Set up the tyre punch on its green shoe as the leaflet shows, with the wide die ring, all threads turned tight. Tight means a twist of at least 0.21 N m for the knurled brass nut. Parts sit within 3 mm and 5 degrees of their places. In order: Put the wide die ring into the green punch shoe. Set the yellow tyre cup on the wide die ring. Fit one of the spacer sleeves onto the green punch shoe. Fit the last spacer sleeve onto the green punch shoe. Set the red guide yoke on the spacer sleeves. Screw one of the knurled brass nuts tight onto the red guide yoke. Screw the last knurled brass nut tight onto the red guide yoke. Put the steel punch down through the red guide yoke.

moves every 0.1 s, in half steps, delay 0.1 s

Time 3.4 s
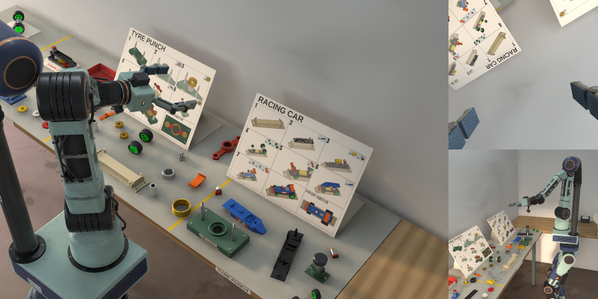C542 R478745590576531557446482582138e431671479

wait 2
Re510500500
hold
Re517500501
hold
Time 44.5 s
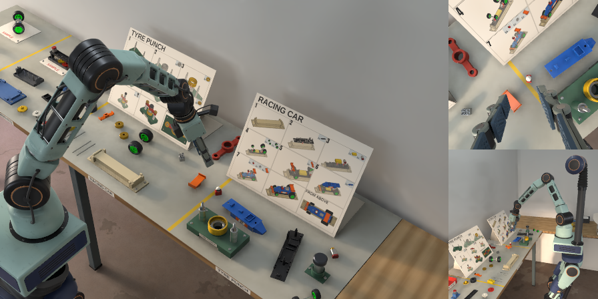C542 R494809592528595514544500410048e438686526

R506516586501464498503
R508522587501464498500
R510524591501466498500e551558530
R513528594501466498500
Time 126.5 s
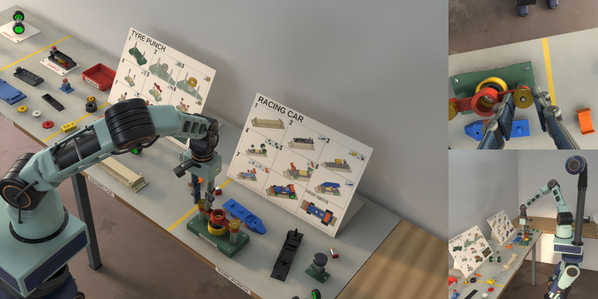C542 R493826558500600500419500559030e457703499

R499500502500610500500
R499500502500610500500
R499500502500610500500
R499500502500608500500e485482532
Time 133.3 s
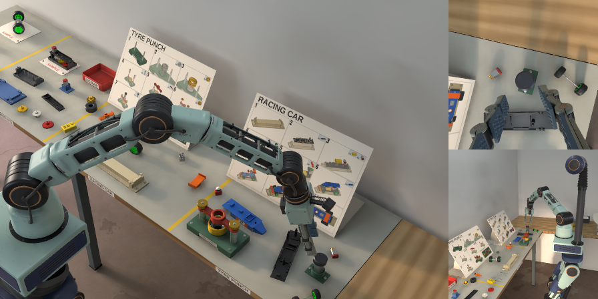C542 R569820514531595499485504401052e467718519

R514522496494484495500
R506514499497492498500
hold
hold
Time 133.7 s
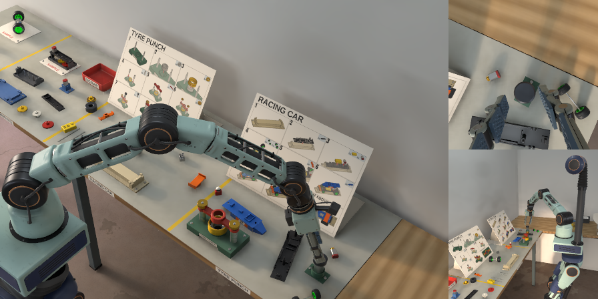C542 R573824513534594500501500400052e470722516

hold
R507518498
R512536497501500498500
R512542497
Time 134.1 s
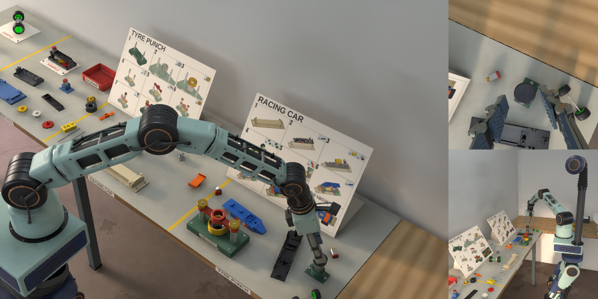C542 R574826512534594500501500400052e470723516

R511530499500500500476
R507518498
R503508500
hold
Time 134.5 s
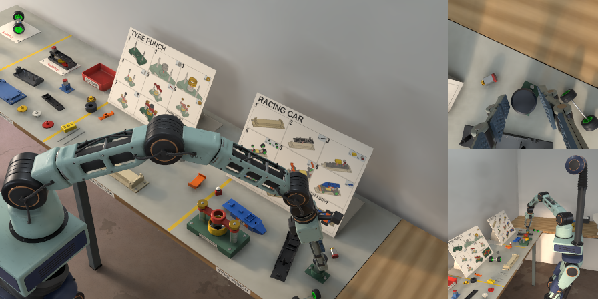C542 R576833512534594500501500400045e473729516

hold
hold
hold
R500482500
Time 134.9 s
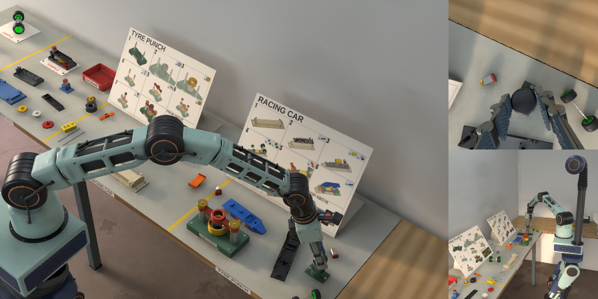C542 R576833512534594500501500400039e473729516

R500462500
R496446502
R488444506500498500500
R466444517500496500500
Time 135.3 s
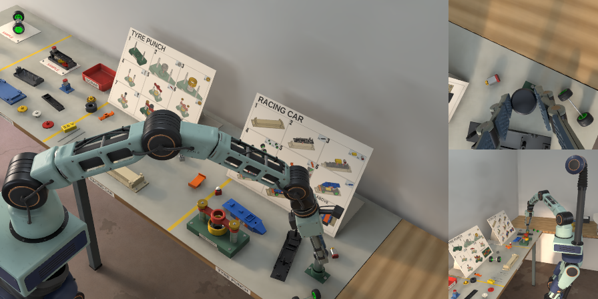C542 R575825512534594500501500400039e471725516

R444442530500494500500
R428440537500494500500
R424440539499492502500
R421446539499490502500
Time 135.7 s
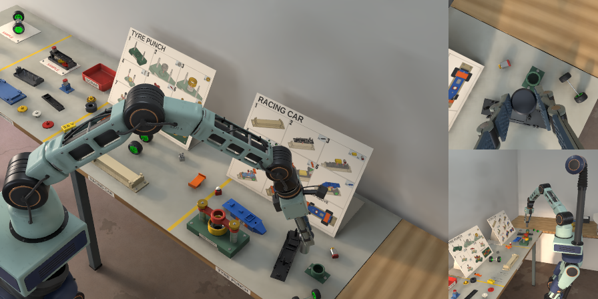C542 R563813519535594502505500400039e462709518

R418450540499490502500
R417452541499490502500
R414454542500490503500
R413464543500490503500
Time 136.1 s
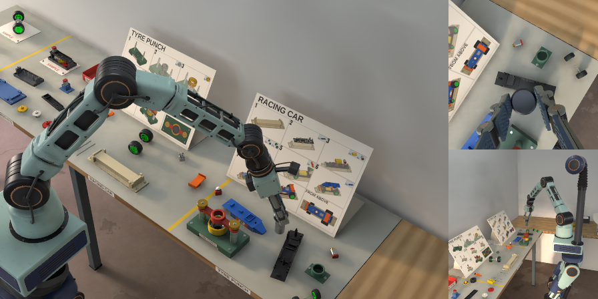C542 R545803528535594504513499401039e447693521

R413476543499492502500
R410490546499492502500
R409502545500490503500
R409514545502490501500
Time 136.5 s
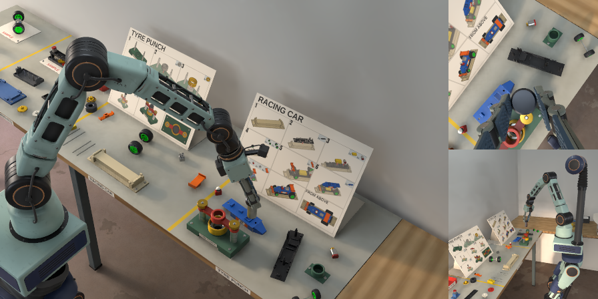C542 R525799538534594506520499402039e432682523

R414518542502492501500
R427520534500494503500
R447518525500496503500
R468516515500496503500
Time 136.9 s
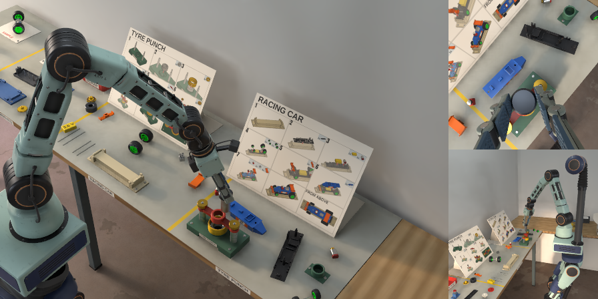C542 R508803546534594508525499403039e423678524

R481510511
R492504504
hold
hold
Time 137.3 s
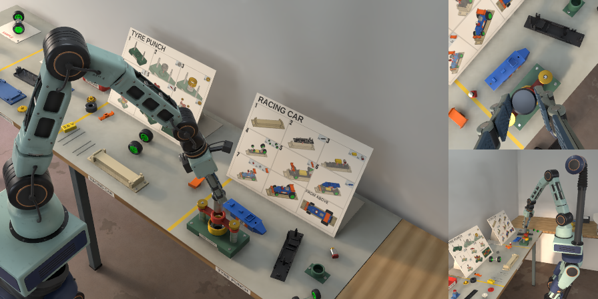C542 R505806548533594509526500404039e422678525

hold
R500508500501500498500
R497520500
R497524500
R498520499
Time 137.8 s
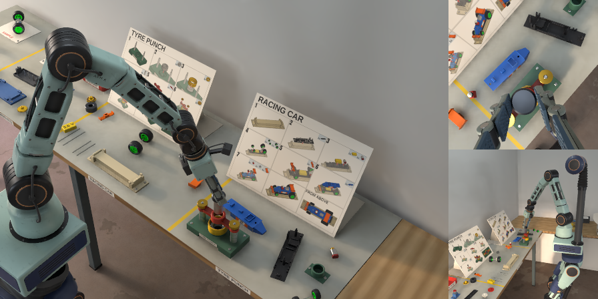C542 R504808548533594509526500404039e423678525

R500522500
R500530500
R500534500
R500534500
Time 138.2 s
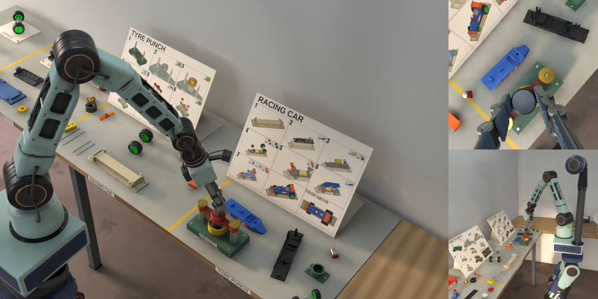C542 R504814548533594509526500404039e427680526

R498534499
R498534499
R498524499
R497516500
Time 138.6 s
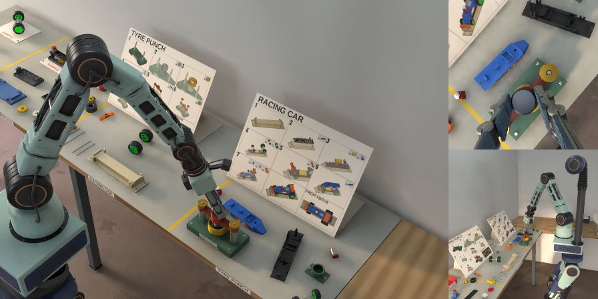C542 R505822548533594509526500404039e433684528

hold
hold
R500504500500500500511
hold
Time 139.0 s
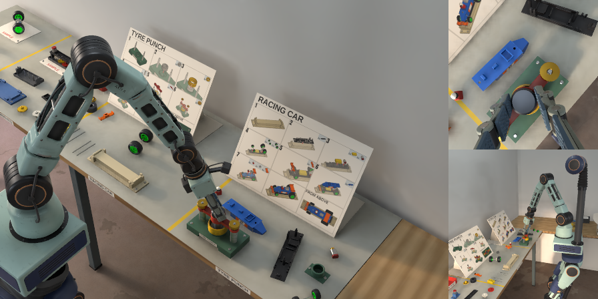C542 R504824548533594509526500404039e435685529

hold
hold
R498496499
R498482499
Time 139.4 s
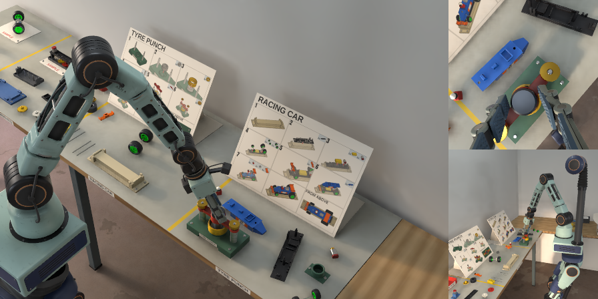C542 R505825548534594509526500404050e435685529

R497464500500500500540
R490444497500500500540
R478432493500500500540
R466426488500500500540
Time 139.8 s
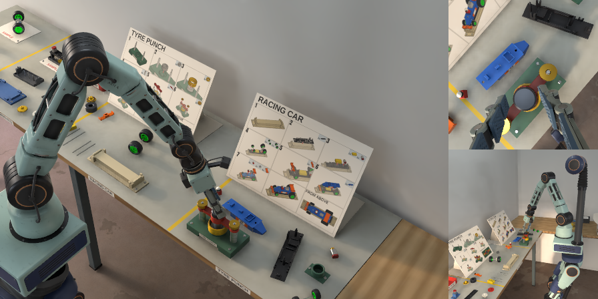C542 R503817547534594509526500404056e429681527

R457430487500500500540
R460448489500500500529
R473468492
R490486497
